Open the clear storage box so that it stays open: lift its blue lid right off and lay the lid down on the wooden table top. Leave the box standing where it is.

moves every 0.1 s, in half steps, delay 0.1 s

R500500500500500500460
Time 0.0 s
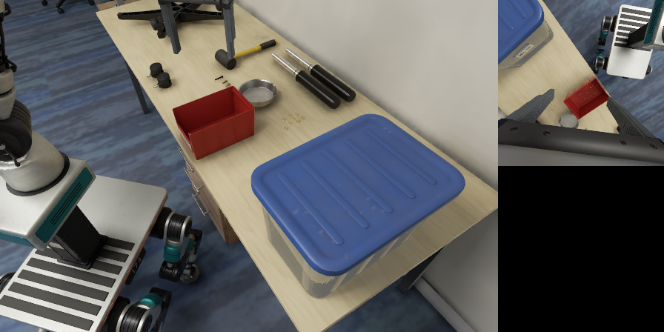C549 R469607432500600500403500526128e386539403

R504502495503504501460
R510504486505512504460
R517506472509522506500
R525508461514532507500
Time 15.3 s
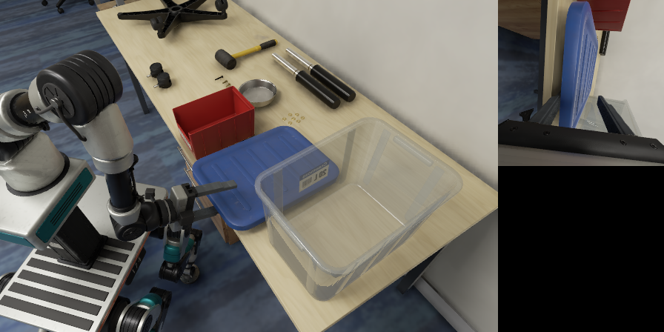C549 R481690385581537546532407518081e428576365

R504514502485500527500
R503514501486500526500
R501514502487500523500
R501514502487500523500
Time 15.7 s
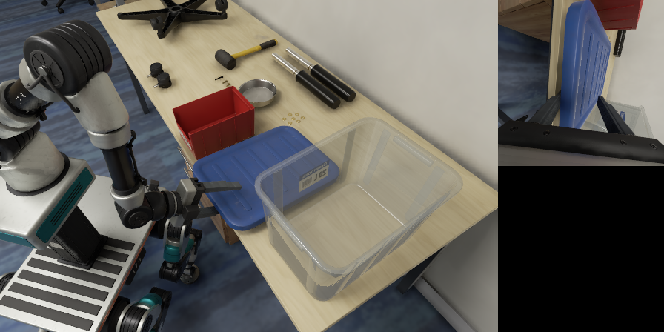C549 R482693386574552542546415526081e425568372

R500514500487500523500
R488510493489500520500
R472508483492500513500e483478500
R456504474496500508500
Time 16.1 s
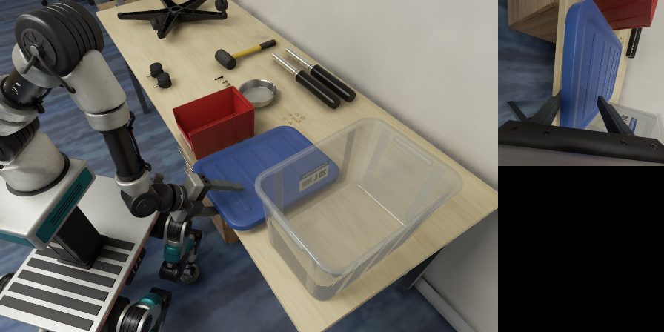C549 R481695385567563538555423531081e422564376

R448500470
R445484469
R445464469
R448434473
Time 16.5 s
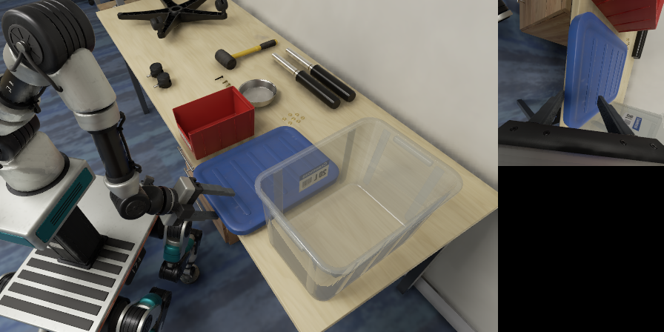C549 R473694381566566537557424532080e419561373

R452408472
R458390478
R462384480
R470398484
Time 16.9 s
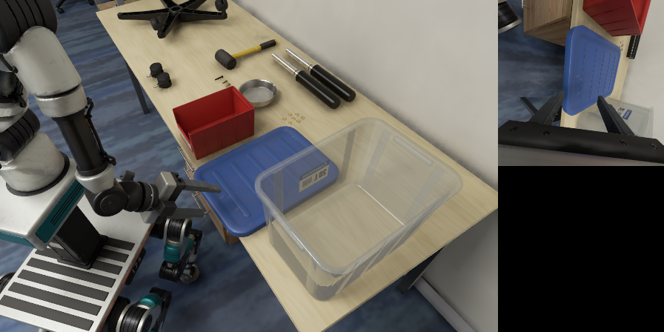C549 R465680376566566537557425532080e402547374

R478420489
R487450492
hold
hold
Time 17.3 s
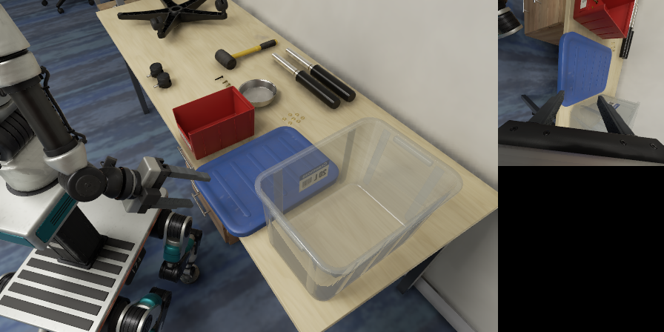C549 R462667375566566537557425532080e390541377

hold
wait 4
R501498502
hold
hold
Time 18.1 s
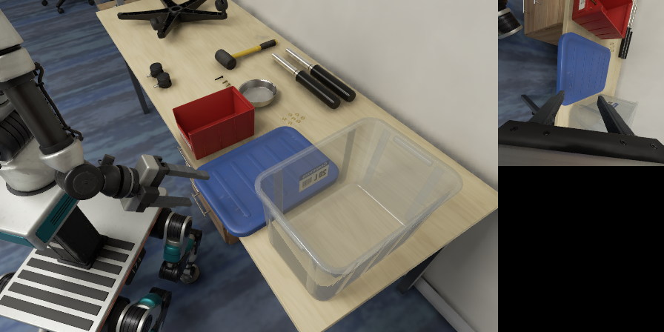C549 R462666375566566537557425532080e390540377

hold
hold
hold
hold
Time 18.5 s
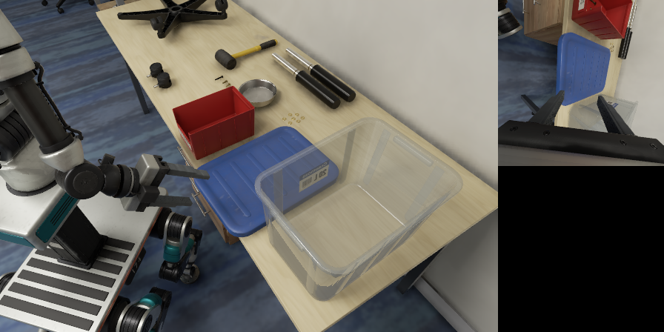C549 R462666375566566537557425532080e390540377

hold
hold
hold
